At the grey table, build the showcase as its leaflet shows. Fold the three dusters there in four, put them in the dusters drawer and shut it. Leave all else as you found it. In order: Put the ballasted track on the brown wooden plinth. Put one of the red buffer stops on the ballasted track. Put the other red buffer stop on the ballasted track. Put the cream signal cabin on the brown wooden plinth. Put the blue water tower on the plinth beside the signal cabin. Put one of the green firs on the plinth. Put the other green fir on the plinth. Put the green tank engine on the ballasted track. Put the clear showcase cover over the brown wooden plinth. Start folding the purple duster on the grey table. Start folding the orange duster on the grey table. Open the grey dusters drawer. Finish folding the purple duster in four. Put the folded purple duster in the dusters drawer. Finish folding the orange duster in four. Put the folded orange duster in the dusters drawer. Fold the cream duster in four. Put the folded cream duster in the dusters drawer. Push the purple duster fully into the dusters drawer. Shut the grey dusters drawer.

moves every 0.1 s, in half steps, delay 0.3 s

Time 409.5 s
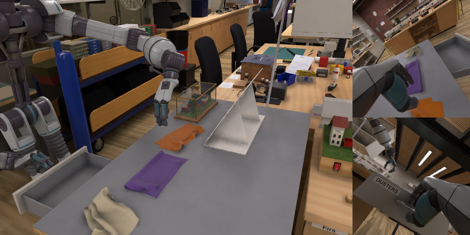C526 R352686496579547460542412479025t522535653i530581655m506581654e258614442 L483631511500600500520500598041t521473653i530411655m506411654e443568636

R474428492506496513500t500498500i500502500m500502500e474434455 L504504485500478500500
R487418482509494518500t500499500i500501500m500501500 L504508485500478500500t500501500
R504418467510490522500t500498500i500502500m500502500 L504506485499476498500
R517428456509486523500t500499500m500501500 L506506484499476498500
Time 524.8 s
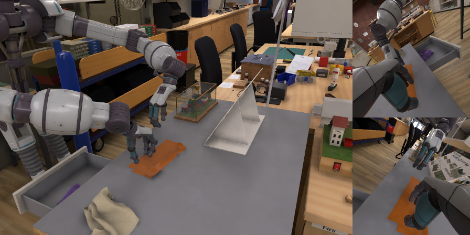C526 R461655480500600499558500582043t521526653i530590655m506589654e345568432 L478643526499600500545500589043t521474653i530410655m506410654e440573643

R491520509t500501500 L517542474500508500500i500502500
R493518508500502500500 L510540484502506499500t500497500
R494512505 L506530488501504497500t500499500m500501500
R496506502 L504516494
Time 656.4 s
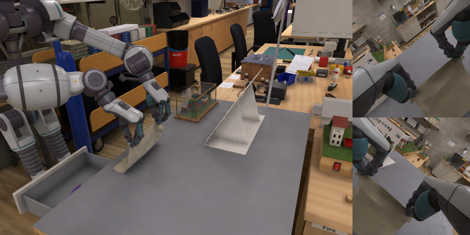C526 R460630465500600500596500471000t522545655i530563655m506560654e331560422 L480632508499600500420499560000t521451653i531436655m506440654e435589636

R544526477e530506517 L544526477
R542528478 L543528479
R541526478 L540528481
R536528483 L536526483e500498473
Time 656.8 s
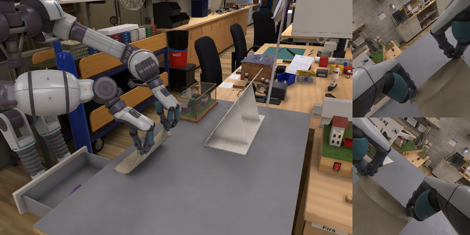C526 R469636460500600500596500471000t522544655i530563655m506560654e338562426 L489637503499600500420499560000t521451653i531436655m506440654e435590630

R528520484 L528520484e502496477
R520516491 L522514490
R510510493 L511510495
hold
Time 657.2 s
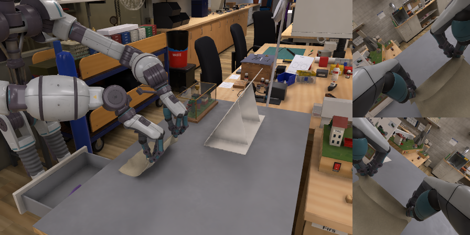C526 R477641456500600500596500471000t522545655i530563655m506560654e343564429 L497642500499600500420500560000t521451653i531436655m506440654e435589624

hold
L498500501
R498502501
hold
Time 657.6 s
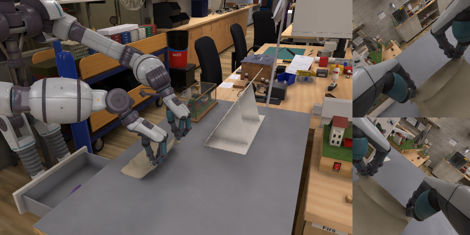C526 R478642455500600500596500471000t522544655i530563655m506560654e344565430 L498643499500600500420500560000t521451653i531436655m506440654e435590622

hold
R500502500 L499500498
hold
hold
hold
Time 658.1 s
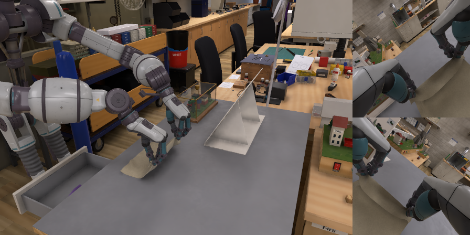C526 R478642455500600500596500471000t522544655i530563655m506560654e344565430 L498644499500600500420500560000t521451653i531436655m506440654e435590622

hold
R495500503 L495502504
R489502505 L492504506
R484504508 L486506509
R482504509 L483506510500498500500
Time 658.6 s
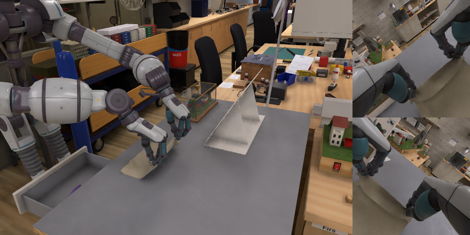C526 R478643455500600500596500471000t522544655i530563655m506560654e344565430 L498644499500600500420500560000t521451653i531436655m506440654e435590623

R478504510 L479506512
R477506511 L477506513
R477506511 L477508513
R477508511e488498493 L477510513
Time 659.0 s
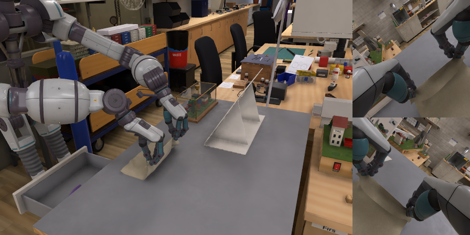C526 R473644458500600500596500471000t522544655i530563655m506560654e341566429 L494645501500600500420500560000t521451653i531436655m506440654e434592626

R477510511 L477510513
R477510511 L479508512
R477512511 L478510510
R477510511 L477512511
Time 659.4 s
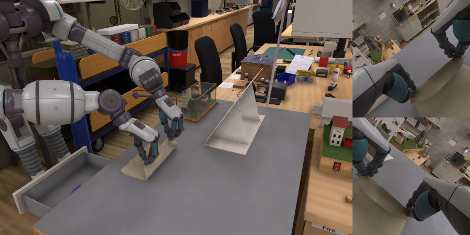C526 R469645460501600500596499471000t522544655i530563655m506560654e338566427 L490647503500600500420500560000t521451653i531436655m506440654e433594629

R478510510 L477512511
R478512510 L479512512
R478514510 L481512511
R478514510 L481514511e496502515
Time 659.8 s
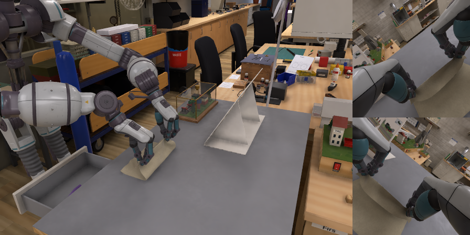C526 R465647462501600500596499471000t522544655i530563655m506560654e335568426 L485649506500600500420500560000t521451653i531436655m506440654e431596633

R480516509 L480518509e498504514
R482518509 L482518509e495506513
R484520508 L484520508
R487516506 L490514507
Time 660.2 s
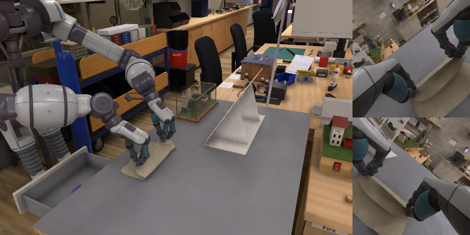C526 R460650464501600500596499471000t522545655i530563655m506560654e332569425 L480652508500600500420500560000t521451653i531436655m506440654e430597636

R491514504 L492512506
R493516503 L491516504
R496506502
L500502500
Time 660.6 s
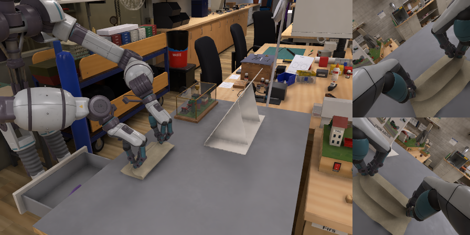C526 R458654466500600500596500471000t522544655i530563655m506560654e330572425 L478655509500600500420500560000t521451653i531436655m506440654e429599638

hold
hold
hold
R501502497 L500502500
R501506497 L498504501
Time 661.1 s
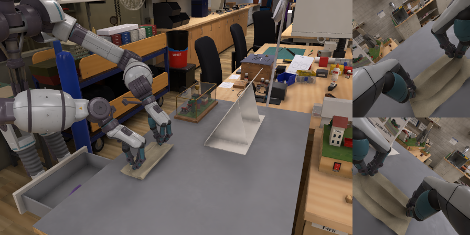C526 R457655466500600500596500471000t522544655i530563655m506560654e330572425 L478656510500600500420500560000t521451653i531436655m506440654e429599638

R500510500501498502500e504496500 L499508503502500499500
R498514501 L499510503
R500514500 L499512503
R498518501 L498514501
R500514500 L498514501
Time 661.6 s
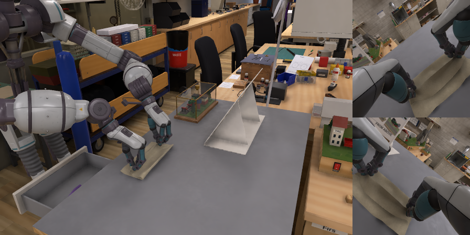C526 R457656466500600500596500472000t522544655i530563655m506560654e331572425 L477658510500600500420500560000t521451653i531436655m506440654e428600638

R499514498 L500510500
R499516498 L501510502
R499514498 L502510499
hold
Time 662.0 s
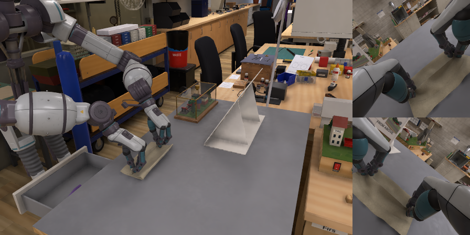C526 R457659466500600500596500472000t522544655i530563655m506559654e331573426 L477660510500600500420500560000t521451653i531436655m506440654e428601638

hold
L499502503
hold
Rt502527490
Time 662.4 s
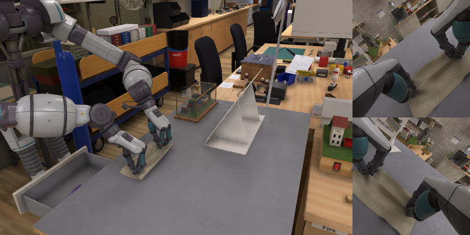C526 R457660466500600500596500472000t522544655i530563655m506559654e331574426 L477661510500600500420500560000t521451653i531436655m506440654e427601638

R499502498t501520493i499490496m500499498 Lt502484494i499509496m500501498
Rt500507497i500504500m500508500 L499502503t501497498i499497499m500492500
R497500499t499499498i499504498m500513500 L497502504t501506499i499491499m500487500
R496500500t500507499i500503500m500505502 L497502504t501500500i499499499m500495501
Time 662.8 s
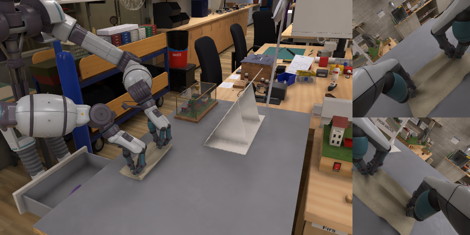C526 R457661466500600500596500472000t522544655i530563655m506560654e331574426 L477661510500600500420500560000t521451653i531436655m506440654e427601638

R495500503t500503499i500506498m500503501 L497500504t501503501i500498500m500497501
R495500503t500501500i500508499m500502501 L495500503t500504501i500497500m500497500
R495500503t500495500i500511499m500507500 L495500503t500509501i500492500m500493500
R495500503t500497500i500503501m500502500 L495502503t500503500i500499500m500499500
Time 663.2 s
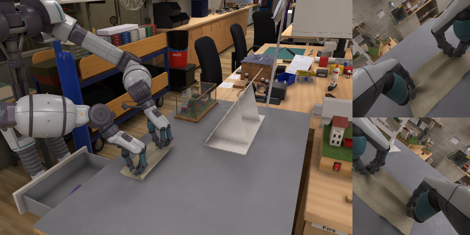C526 R456661466500600500596500472000t522548653i530567655m506568655e330574426 L476661511500600500420500560001t522453653i530431655m506431655e427601638

R495500503t500495500i500502501m500503500 L497500504t500502500i500498500m500498500
Rm500502500 L495500504m500499500
R495502503t500493500i500504500m500506500 Lt500505500i500495500m500494500
R495500503t500498500i500501500m500502500 L495500503t500501500i500499500m500498500
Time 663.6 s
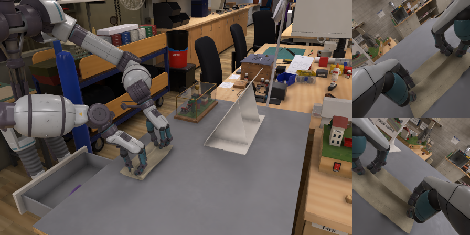C526 R455661466500600500596500472009t521544653i530575655m506572655e329574425 L475661511500600500420500560011t522458653i530427655m506427655e427602639

R494500501t500496500i500503500m500504500 L495500503t500504500i500496500m500496500
R496500500t500498500i500501500m500502500 L495500504t500501500i500499500m500499500
R494502501t500495500i500505500m500505500 L497500504t500505500i500495500m500496500
R495500503t500498500i500502500m500501500 L497500504t500501500i500499500m500499500
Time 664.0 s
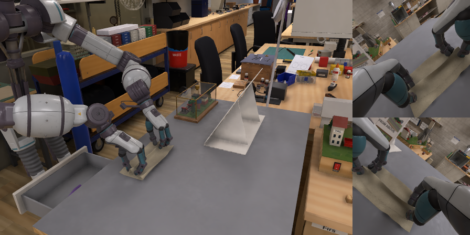C526 R454660467500600500596500472017t521539653i530577654m506577655e328574425 L474661512500600500420500560017t522461653i530424654m506423654e427602640

R496500502t500496500i500504500m500504500 L496500502t500504500i500496500m500496500
R496500502t500498500i500501500m500502500 L495500503t500501500i500499500m500499500
R495500503t500495500i500505500m500505500 L495500503t500504500i500496500m500496500
R495500503t500493500i500507500m500507500 L496500502t500507500i500493500m500493500
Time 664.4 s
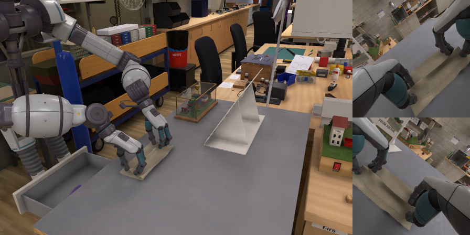C526 R453661467500600500596500472024t521536653i530580654m506580655e328574425 L474661513500600500420500560024t521464653i530420654m506420654e426602641

Rt500491500i500509500m500509500 L498500501t500510500i500490500m500490500
Rm500506500 Li500493500m500493500
hold
hold
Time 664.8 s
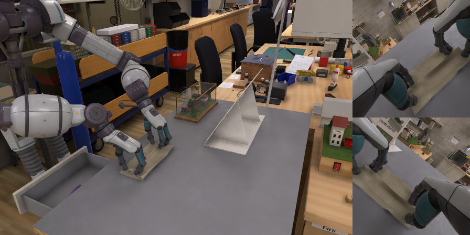C526 R452661467500600500596500472039t521528653i530588654m506588654e327574425 L473661513500600500420500560038t521471653i530413654m506412654e426602642

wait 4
R500498500 L500498500t500499500i500501500m500501500
R500496500 L500494500
R500492500500502500500 L500490500
R500490500t500502500i500499500m500498500 L502490499t500498500i500501500m500502500
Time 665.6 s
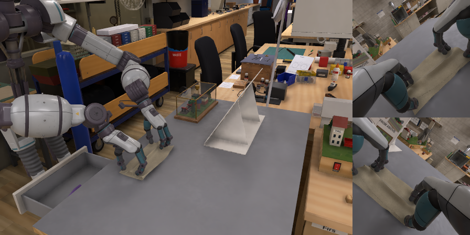C526 R452661467500600500596500472045t521525653i530591654m506591654e327574425 L473661513500600500420500560045t521475653i530409654m506409655e426602642

R502488499t500505500i500496500m500496500 L504490498t500495500i500504500m500505500
R504488500t500506500i500494500m500494500 L505490496i500502500m500501500
R507490501i500492500m500495500 L508490494t500499500m500501500
R510494502499500498500t500504500i500495500m500495500 L510494493t500498500i500502500m500503500
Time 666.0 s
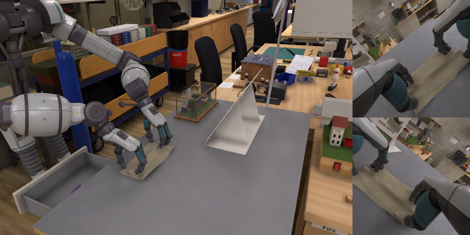C526 R452659467500600500596500471042t521527653i530590654m506589654e327574424 L473659513500600500420500560041t521473653i530411654m506412654e427601642

R509498500498500496500t500503500i500495500m500495500 L510498493496500497500t500496500i500505500m500505500
R509502500499500494500t500503500 L507500492496500495500m500505500
R507506501t501500500i500501500m500499500 L506504495t500495500i500505500m500504500
R504510500498500496500t501504499i500497499m500499499 L506508495498500496500t500495499m500502499
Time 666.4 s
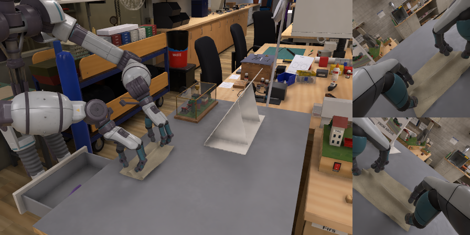C526 R454657467501600499596499471028t521533653i530582655m506582654e328574425 L475658511501600499420502560032t521468653i530416655m506416655e427601640

R502510499t500501500i500499500m500499500 L504512498t501488497i500507498m500504499
R500512500i500500501m500499500 L500514500t500501500i500501500m500500501
R500508500t500504500i500498500m500498500 L500510500t500497500i500503500m500501500
R500506500t500500501i501500500m500501500 Lt499505501i500497501m500499500
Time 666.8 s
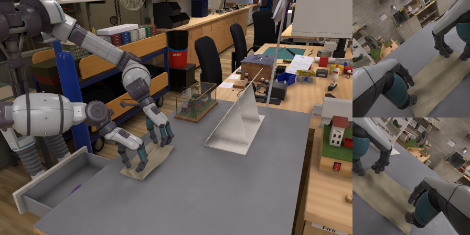C526 R455659467503600499596496471024t522535653i530580654m506580654e328575425 L476659510503600498420503560021t522462652i530420654m506419654e427602640

R500504500t500501500i500500499m500501500 L500504500t500503501
Ri500501500 Li500498500
hold
hold
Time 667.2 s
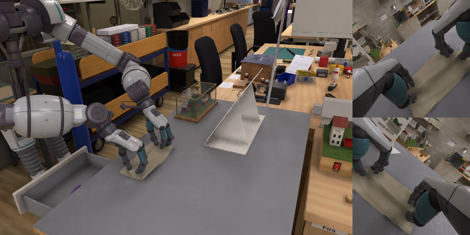C526 R455660467504600499596496471024t522536653i530580654m506580654e328576426 L476661510503600498420504560022t521463653i530420654m506420654e426603640

R500504500 L500502500
R500508500 L500506500
R500510500 L500510500
R500508500t500499500 L500508500
L502506499
L502506499
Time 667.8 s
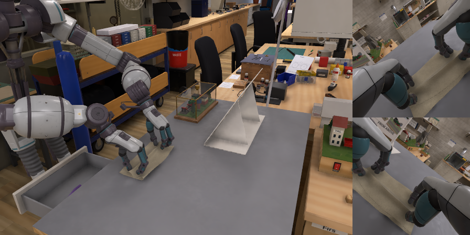C526 R455661467504600499596496471023t521536653i530580654m506581654e328576426 L476662510503600498420504560024t521465653i530420654m506419654e426603640

Rt500499501
hold
Rt501502500i500498500m500499500
Rt501504499i500496499m500498499
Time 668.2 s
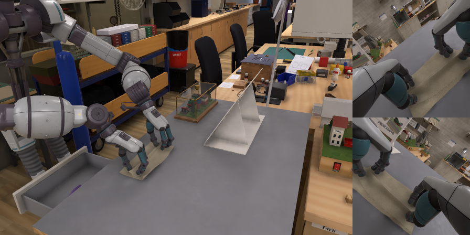C526 R455661468503600499596496471023t521537653i530580654m506581654e328577426 L476662510503600498420503560024t521464653i530420654m506419654e426603639

Rt501503500i500497500m500498500 L502506499
Rt501501500i500499500
Ri500501500
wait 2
R499506498t500499500 L500506500t500503500i500497501m500498501
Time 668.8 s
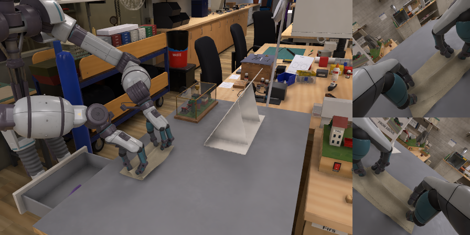C526 R455661468503600499596497471019t521538653i530578654m506579654e328577426 L476662510503600498420503560024t521464653i530420654m506419654e426603639

Rt500497500i500502500m500502500 L499504503
R497506499t500495501i500504501m500504501 L497504504t500505500i500497500m500497500
R496506500t500492501i500507501m500506500 L497504504t500507500i500497500m500496500
R494506501t500493501i500504500m500504500 L497504504
R492506502t500489501i500505500m500506500 L495504504t500509500i500496500m500494500
Rt501489501m500504500 L495504504t500508501
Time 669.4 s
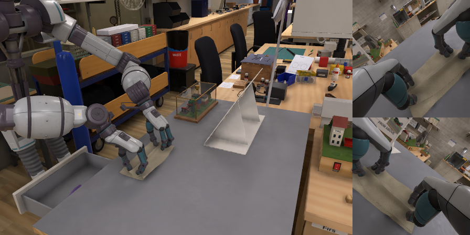C526 R455661468503600499596496471023t521538652i530582655m506582655e328577426 L476662511503600498420504560029t521466653i530416655m506417654e426603640

Rt501488501 L495506504t500510501i500496500m500493500
L495506504m500496500
Rt500492501 L495506504t500510500i500496500m500497500
L495506504
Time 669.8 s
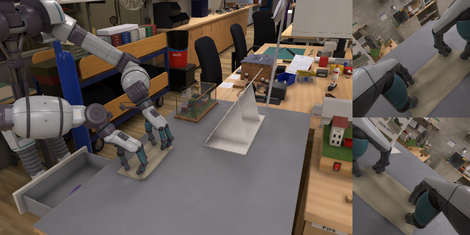C526 R454661468504600499596496471038t522529653i530587655m506588654e327577426 L475662511503600498420504560042t522473653i530412655m506409654e425603641

R497508499 L495508504t499510500i500496500m500498500
Rt499496501 L495506504i500496500m500498500
R497508499500500500500 L495506504t499510501i500495500m500496500
Rt499497501 Li500496500
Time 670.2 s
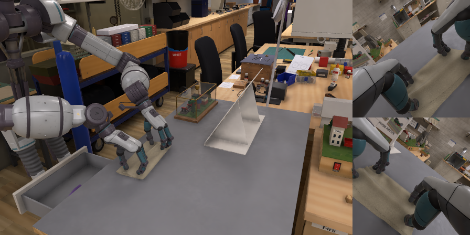C526 R454661468503600499596496471040t522526653i530587655m506588654e327577426 L474662512503600498420504560051t522479652i530408655m506407654e425604641

L499506503
Rt499497500 Lt498505500i500499500
Rt498498500
Lt498502500i500501500
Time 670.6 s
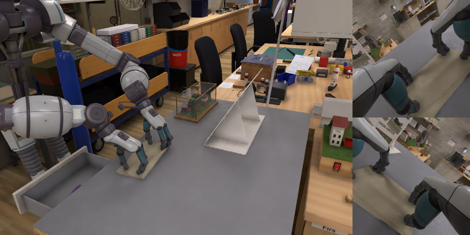C526 R454661468503600499596497471040t522527654i530587655m506588654e327577426 L473662512503600498420503560059t522484653i530404655m506404654e425604642

R499506498 Lt499495500i500503500m500501500
Rt498499500 Lt499491499i500506499m500502499
R499500498500500500500i500501500 L502500504t499492500i500504500m500502500
R499490498 L503488501501502502500t499495500i500502500m500502500
R498476496499500503500t499501500 L502472499
R497462493500500504500t500502500 L501458497502506504500t500502500i500498500m500499500
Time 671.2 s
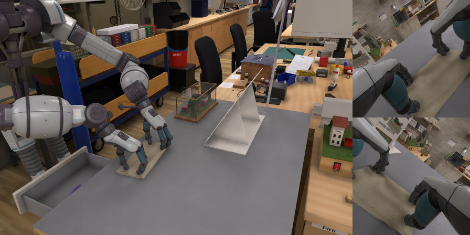C526 R454661468503600499596497471039t522527653i530587655m506588654e327577425 L473662512503600498420503559052t522479653i530408654m506405654e425604642

R490460485t501502500i500499500 L497458499502512504500i500497500
R483462473502500504500t501505499i500497499m500499499 L497458499501522502500t500502500
R476466463t501502500i500499500m500499500e470470479 L496464497501530502500t499500500i500499500m500501500
R473468457t501502500i500499500e465468477 L498468496501532502500t500499500i500501500
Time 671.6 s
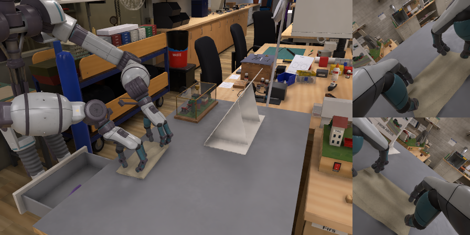C526 R453655467501600499596499471039t521528653i530587655m506588654e326573424 L473656512501600499421501562050t522477653i530408655m506406654e427600642

R472470456t501506499i500496500m500498500 L497472493500532500500
R470472457t500501500i500498500m500498500 L493482490500532500500
R470472455500500500500i499500500m500500501 L494488487501534502500t500499500i500501500
R470472455499500498500t500504500i500497500m500498500 L493492486499532503500e514476493
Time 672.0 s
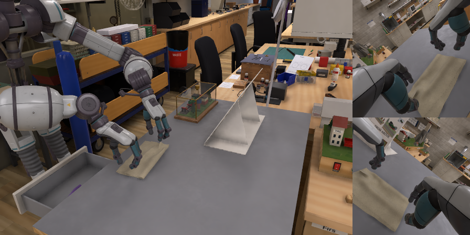C526 R448647459500600500596499471035t522531653i530586654m506587654e319567419 L473648512501600500436501576051t521477653i530406655m506406654e431594645

R468476456498500496500t500501500i500499500 L492494484498532501500
R465480455499502494500t500502500 L492496484500532500500
R462482454498502492500t500505499i500497499m500497499 L491494482501532502500m500501500
R462482454498502492500t499500500i500499500m500498500e442480486 L491494482501532502500
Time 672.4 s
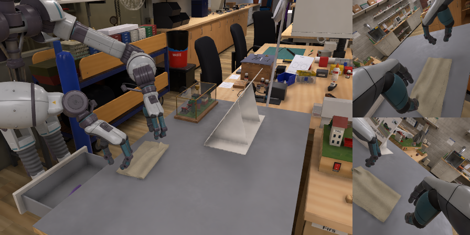C526 R442641450501600499596498471029t522534653i530582654m506585654e310563416 L471645509500600500455501589049t521477653i530407655m506407654e433590644

R463482456498502492500t500501500i500499500m500499500e443478487 L490496483499532503500
R463482455498502492500t500498501i500502501 L492494484498532501500
R461484456497502493500i500501500 L492498484500532500500
R461484455497502493500t500503499i500498499m500499500 L491504482500532500500
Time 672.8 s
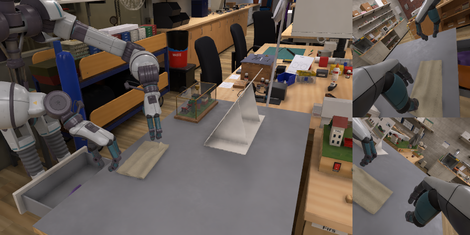C526 R434636439508600497595492470024t522536653i530581654m506582654e298559413 L469644505500600500480500598049t521477653i530407655m506407654e435587640

R459486455497504490500t499500500i500499500 L490508478501532502500
R457488456497504490500t500501500m500501500 L490510478500532500500
R454490460497504490500t500504499i500499500m500499500 L490510478500532500500
R454490460496504491500t501509498i500495499m500498500 L488512479500532500500
